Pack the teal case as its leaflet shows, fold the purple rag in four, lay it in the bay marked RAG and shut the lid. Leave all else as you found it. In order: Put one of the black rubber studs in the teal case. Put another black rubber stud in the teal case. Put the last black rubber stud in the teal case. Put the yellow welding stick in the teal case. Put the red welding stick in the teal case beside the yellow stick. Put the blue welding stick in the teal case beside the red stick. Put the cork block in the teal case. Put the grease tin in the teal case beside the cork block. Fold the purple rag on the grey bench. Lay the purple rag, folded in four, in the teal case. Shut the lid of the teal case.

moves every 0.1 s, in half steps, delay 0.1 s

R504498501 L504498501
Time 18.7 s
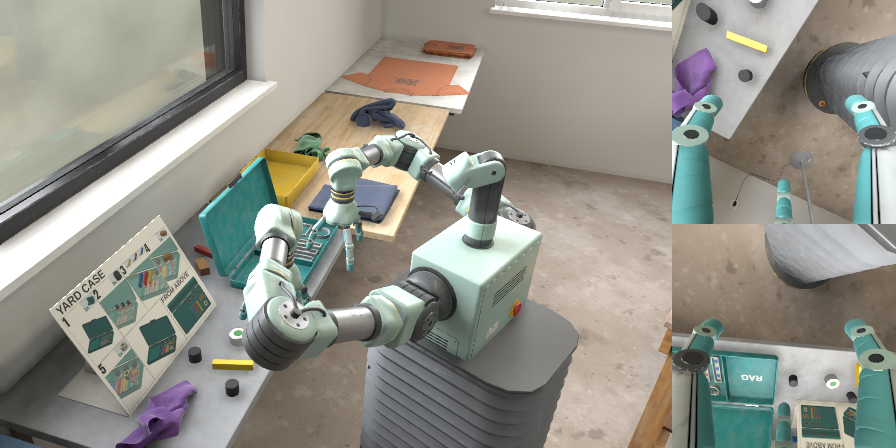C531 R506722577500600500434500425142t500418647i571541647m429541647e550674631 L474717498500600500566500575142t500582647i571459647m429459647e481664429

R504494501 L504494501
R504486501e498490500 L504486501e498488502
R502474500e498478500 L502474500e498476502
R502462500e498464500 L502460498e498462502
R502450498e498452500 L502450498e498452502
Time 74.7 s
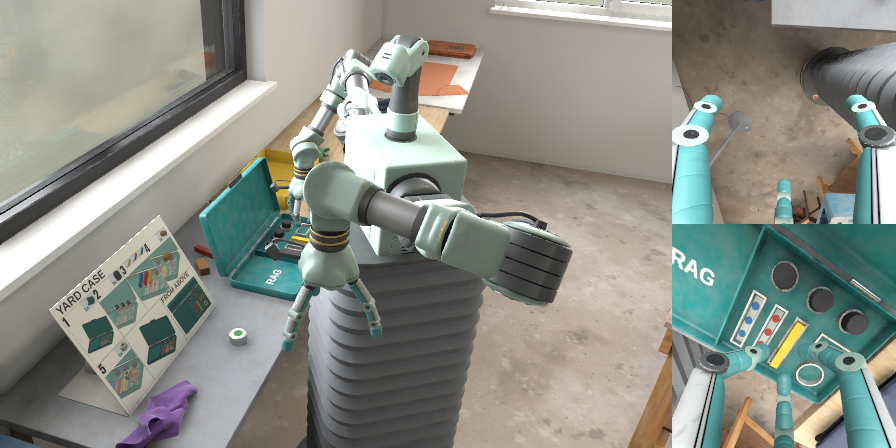C531 R475748661497600491527510596037t500473646i523513646m478513646e513634683 L498664438500600500473500596142t500582647i571459647m429459647e560611405

R410370458492498513500
R402374459492498513500e511482496
R397378460491498515500e500496498
R391384461493498515500e482506501
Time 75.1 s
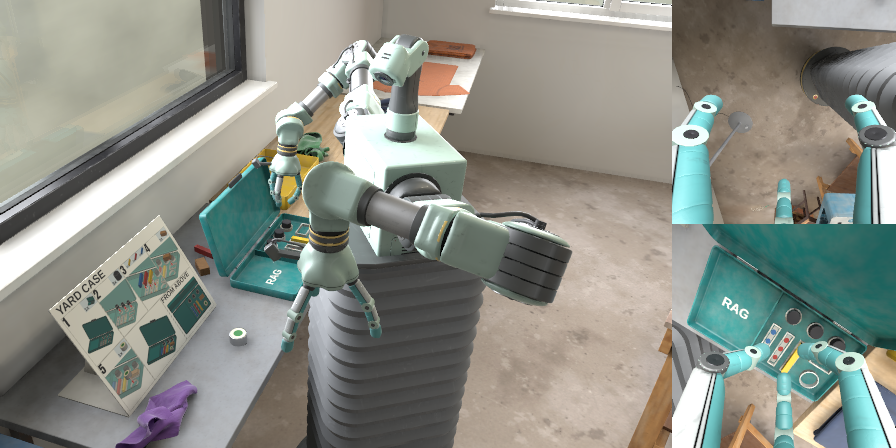C531 R457725654489598486525516596037t500473646i523513646m478513646e518627682 L498665438500600500473500596142t500582647i571459647m429459647e560611406

R384392464493496515500e463516504
R376402466495494515500e440526504
R363418470499494518500e420538502
R354436475501492518500e405550500
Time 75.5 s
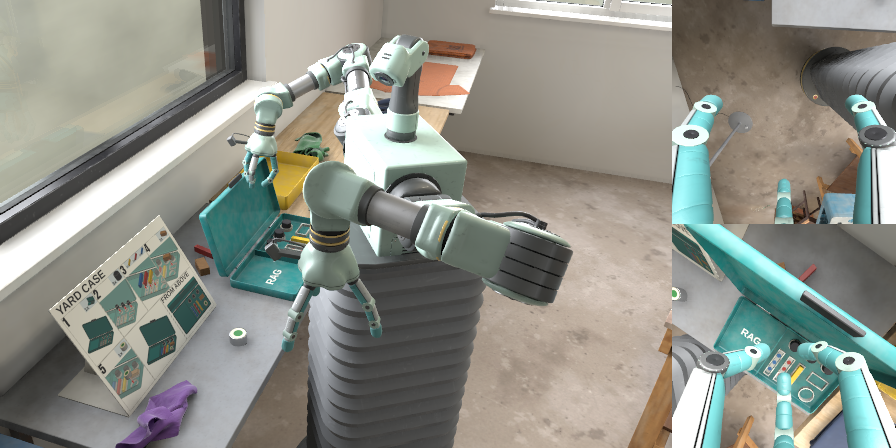C531 R437708648481597483520521596037t500473646i523513646m478513646e510630683 L498664438500600500473500596142t500582647i571459647m429459647e560611406

R349464484505494517500e388562493
R345490492508496514500e377574485
R354530497511500508500
R368568502512506502500
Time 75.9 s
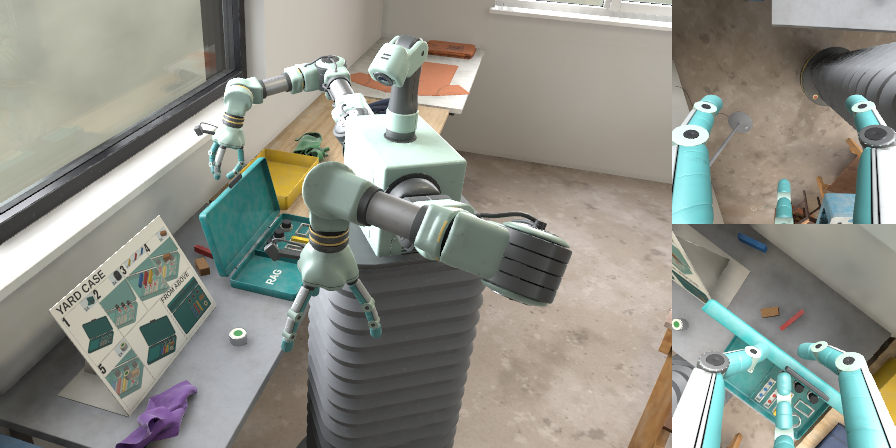C531 R414705646475596485516519597037t500473646i523513646m478513646e496638682 L498664438500600500473500596142t500582647i571459647m429459647e560611406

R398606505512516492500
R432636507511524484500
R469654505508532475500
R495662503507536471500
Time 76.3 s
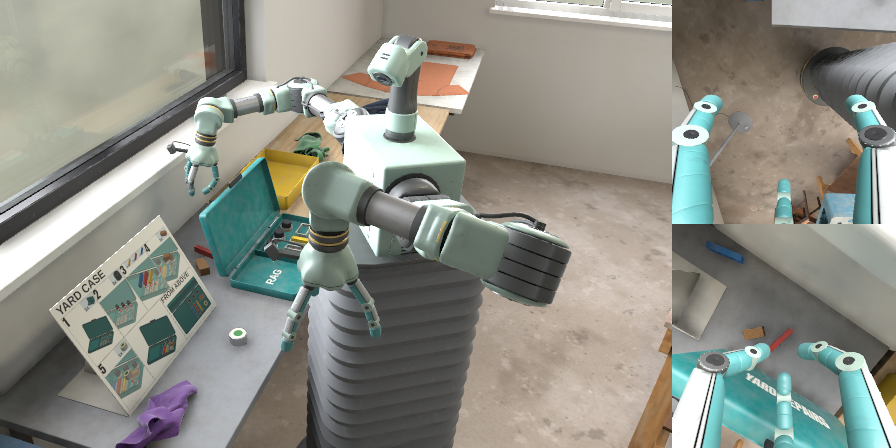C531 R397722647479597492525513596037t500473646i523513646m478513646e477653676 L498664438500600500473500596142t500582647i571459647m429459647e560612405

R512660502507538471500
R522654502507536473500
R522632500506530479500
R520604499505520485500
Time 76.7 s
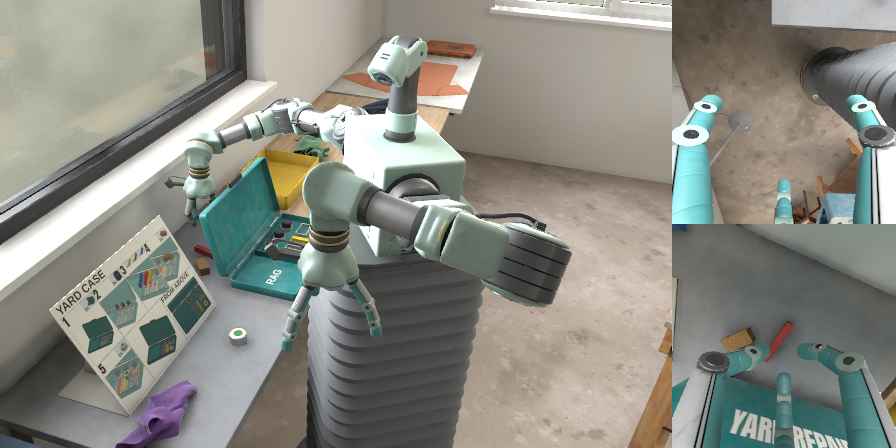C531 R399748648495600498546504589037t500473646i523513646m478513646e467666669 L498664438500600500473500596142t500582647i571459647m429459647e560612405

R512564500503512492500
R508532499
hold
R504500499500500500500
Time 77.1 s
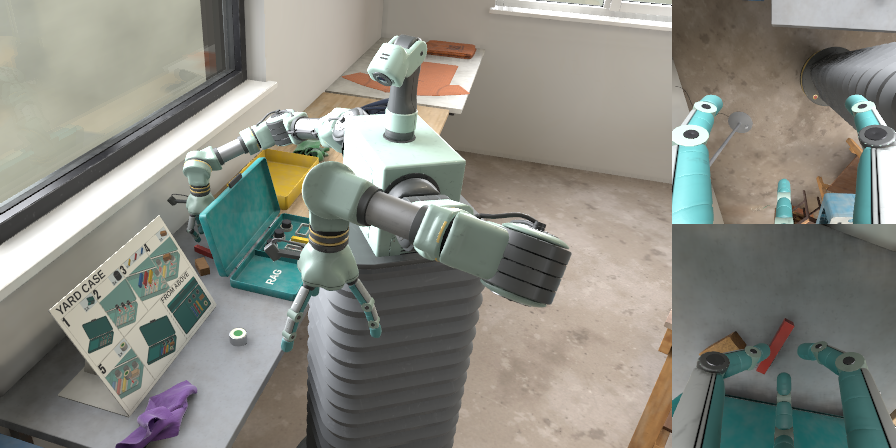C531 R400759648500600500552500585037t500473646i523513646m478513646e464674664 L498664438500600500473500596142t500582647i571459647m429459647e560612405

hold
hold
R498508500
R496522499500498500500
R496538499
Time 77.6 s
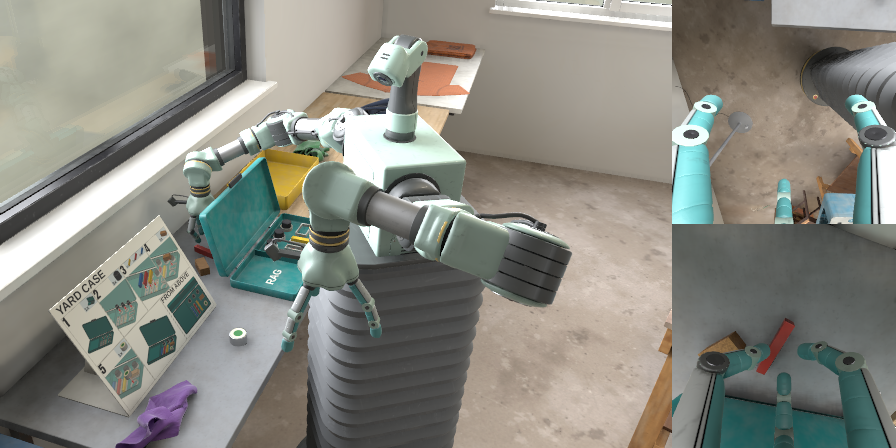C531 R400760648500600500552500585037t500473646i523513646m478513646e464674664 L498664438500600500473500596142t500582647i571459647m429459647e560612405

R498546500500498500500
R500546498
R500538498
R502524498
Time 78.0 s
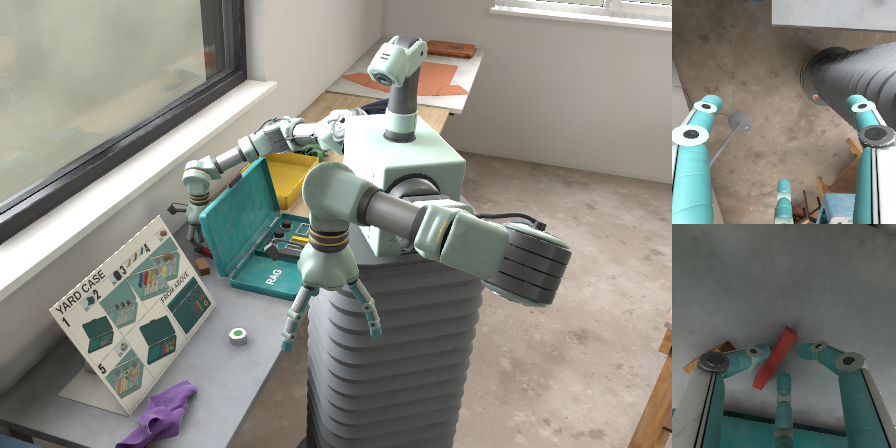C531 R400768648500600500552500586037t500473646i523513646m478513646e462678661 L498664438500600500473500596142t500582647i571459647m429459647e560612405

R502510500
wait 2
Rt500503500i497498500m503498500
Rt500504500i496498500m504498500
Rt500504500i496498500m504498500
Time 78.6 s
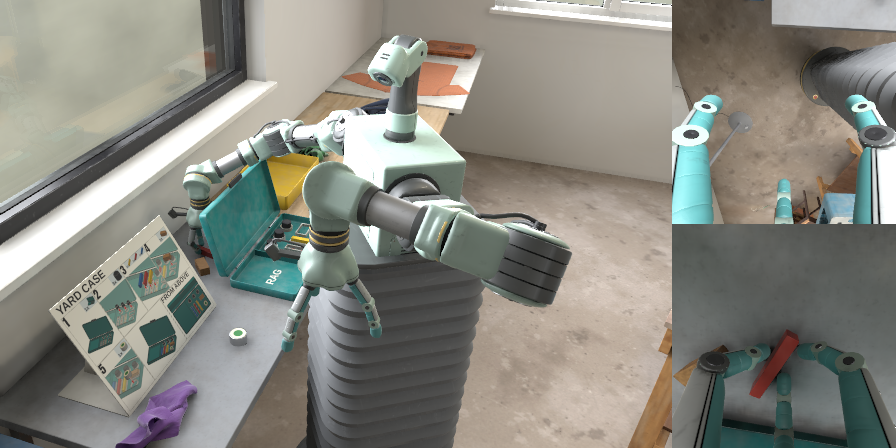C531 R400770648500600500551500586034t500475646i521512646m479512646e462680660 L498664438500600500473500596142t500582647i571459647m429459647e560612405

Rt500504500i496498500m504498500
Rt500504500i496498500m504498500
Rt500504500i496498500m504498500
Rt500499500i496497500m504497500
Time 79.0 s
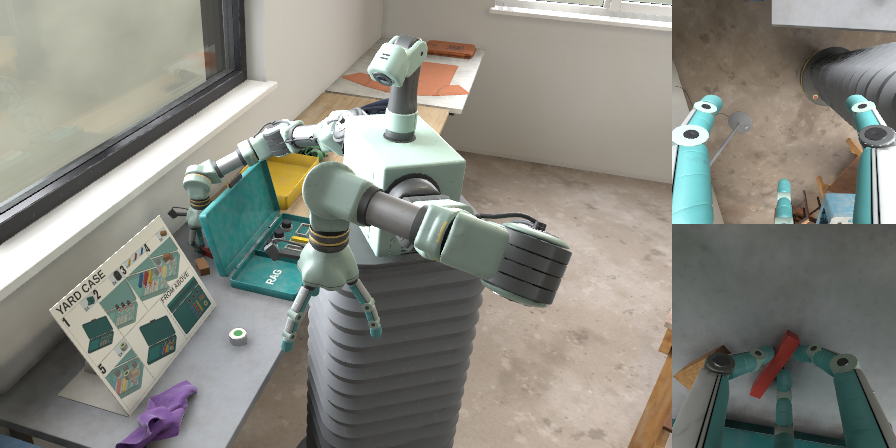C531 R400770648500600500551500586024t500480646i517510647m483510647e462680660 L498664438500600500473500596142t500582647i571459647m429459647e560612405

Rt500499500i496497500m500499500
Ri495497500
Rt500504499i497498498m504498498
R502494500t500506498i496497497m507496497
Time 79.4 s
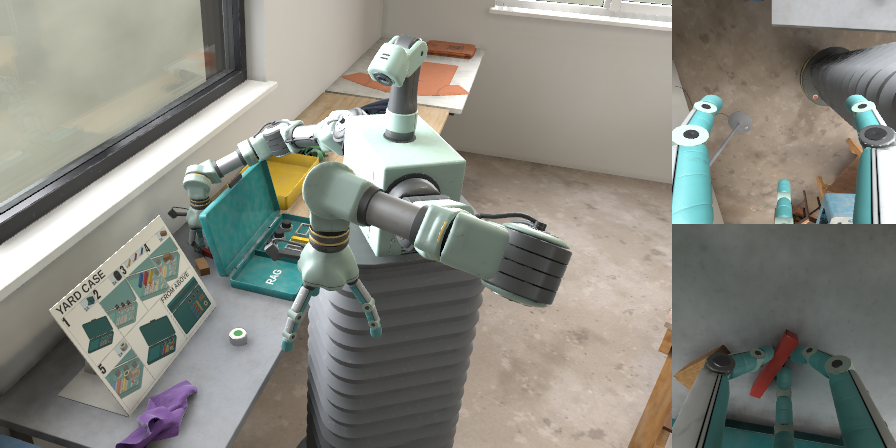C531 R400770648500600500551500586021t500478647i513508647m484509647e462680660 L498664438500600500473500596142t500582647i571459647m429459647e560612405

R502478500
R502454500m503497499
R498422500499500504500t500505498m501497499
R496394499497502508500i498497499
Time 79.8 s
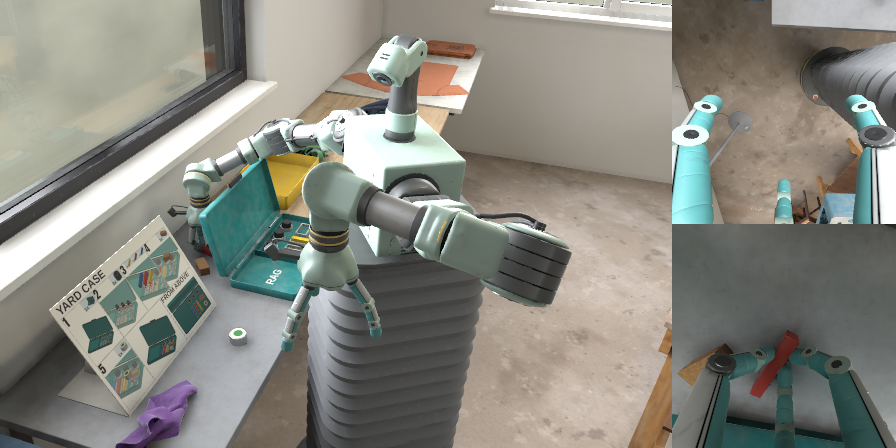C531 R400768648500600500551500586017t500479647i512508646m488508646e462679661 L498664438500600500473500596142t500582647i571459647m429459647e560612405

R490368498495506515500i497497498m503497498
R488350498492508523500
R489340496489510529500
R490334496486512532500
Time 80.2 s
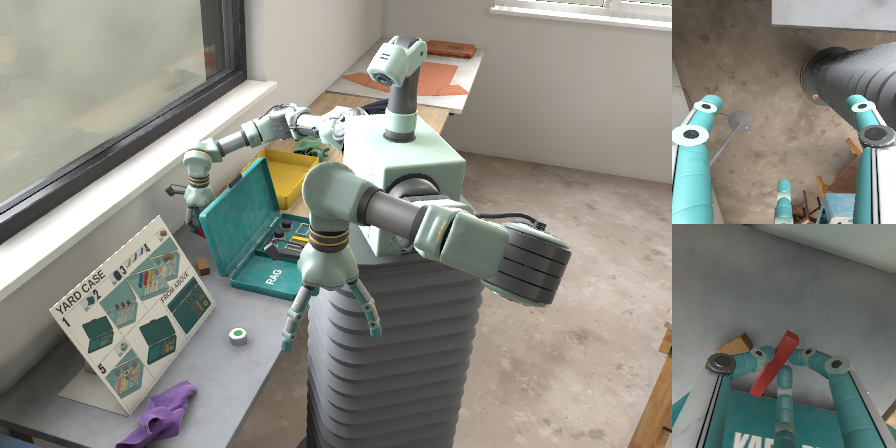C531 R398749647493600498553505585017t500480646i512508645m488508645e467668668 L498664438500600500473500596142t500582647i571459647m429459647e560612405

R499334494486512536500
R509336493484512536500
R534344490483512538500
R563358489484510534500
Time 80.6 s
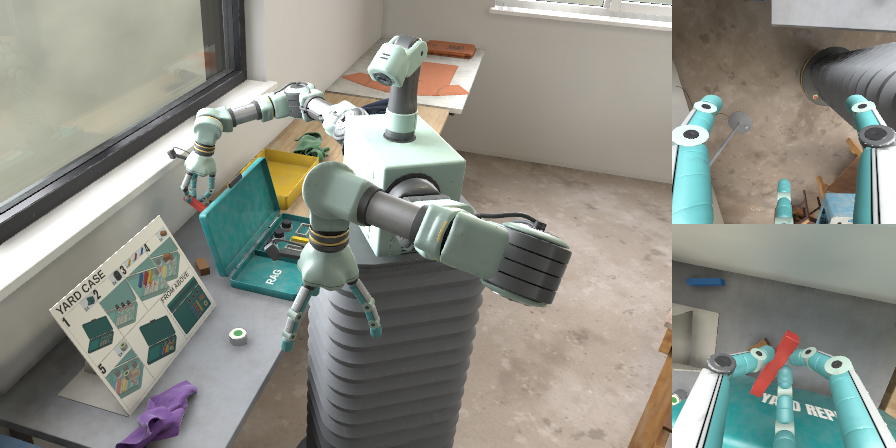C531 R396722646473596492556522580016t500480646i511508645m489508645e477654676 L498664438500600500473500596142t500582647i571459647m429459647e560612405

R602394487487506528500e628388534
R634434487491502519500e638396524
R652484490496496510500
R658520493502494500500
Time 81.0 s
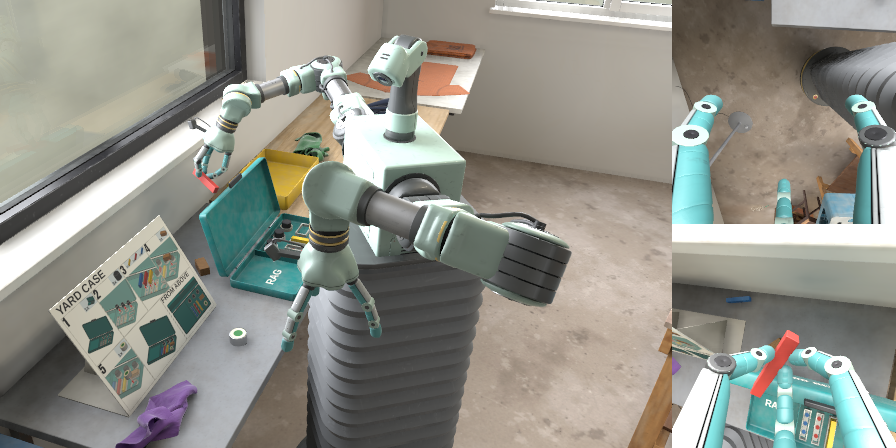C531 R409703645457589487554537575016t500480646i511508645m489508645e497636682 L498664438500600500473500596142t500582647i571459647m429459647e560612406

R652552500507490493500
R645570505510486488500
R636586511513484484500
R629596518516480480500
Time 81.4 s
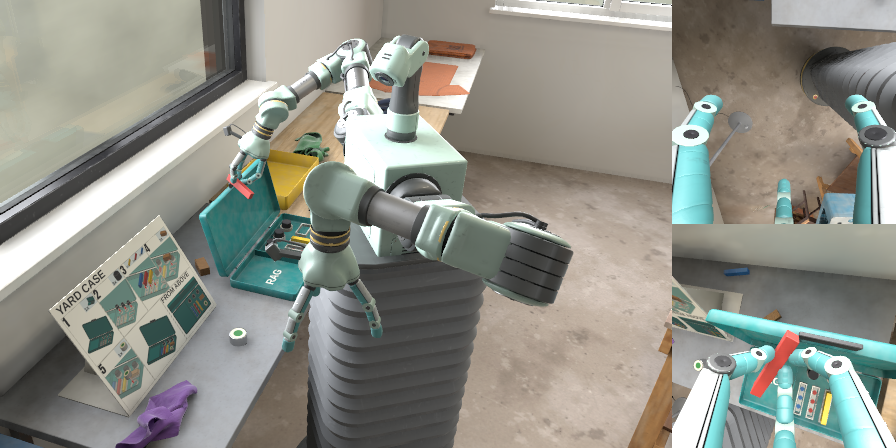C531 R434709644458590488551535579016t500480646i511508645m489508645e514625682 L498664438500600500473500596142t500582647i571459647m429459647e560611406

R622604525518478479500
R613612530520476477500
R604618532521476475500
R594624534521476473500
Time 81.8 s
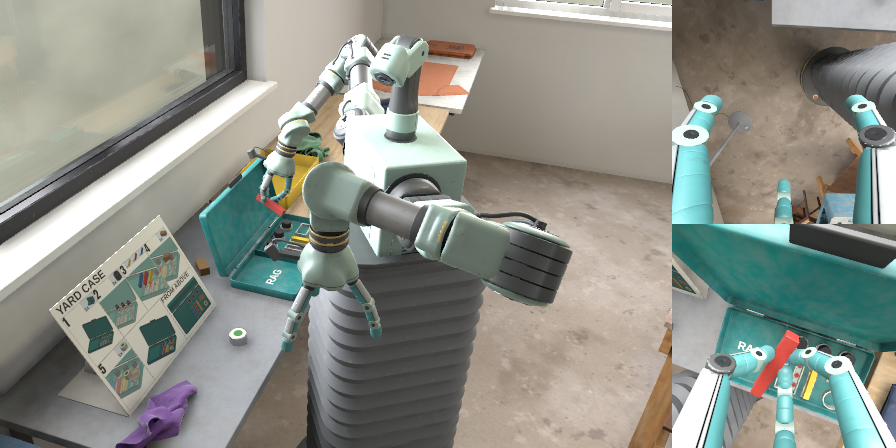C531 R456728648471595493543520588016t500480646i511508645m489508645e515625682 L498664438500600500473500596142t500582647i571459647m429459647e560611406

R583626537521476473500
R571624533519478475500
R552606525513482482500
R534582516508488487500
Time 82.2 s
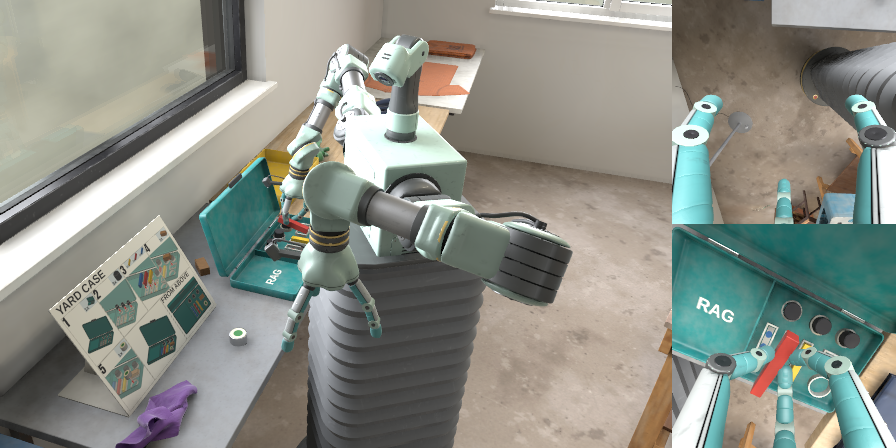C531 R469747653484599500534506594016t500480646i511508645m489508645e507632683 L498664438500600500473500596142t500582647i571459647m429459647e560611406

R519548509
hold
hold
hold
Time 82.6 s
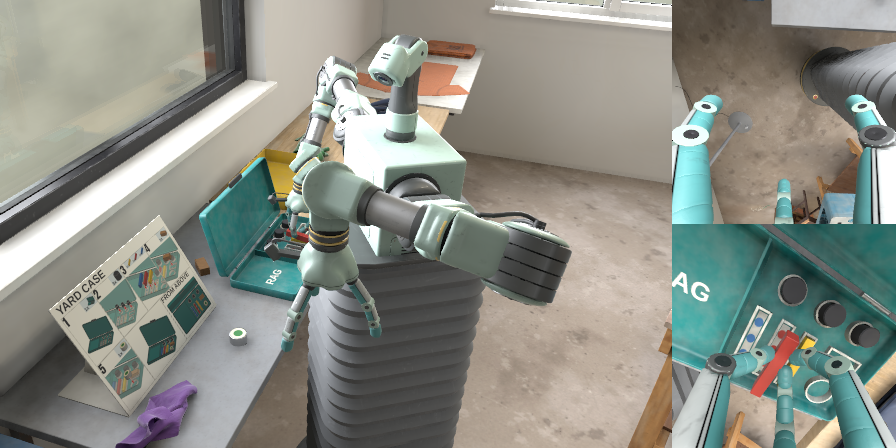C531 R473758656490599502529501596016t500480646i511508645m489508645e501639683 L498664438500600500473500596142t500582647i571459647m429459647e560611406

hold
hold
R500520500494498501500
R498542500487498504500
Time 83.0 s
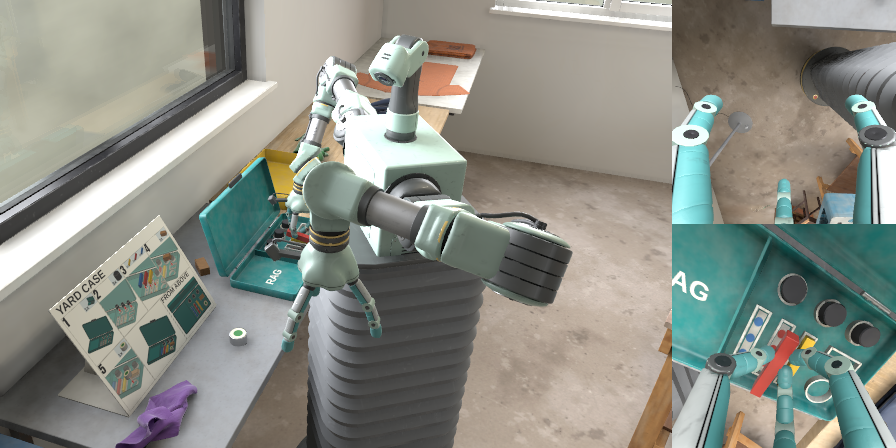C531 R473758655490599502529501596016t500480646i511508645m489508645e501639683 L498664438500600500473500596142t500582647i571459647m429459647e560611405

R500554500487498504500
R500546500
R504528499
R506516499498500498500
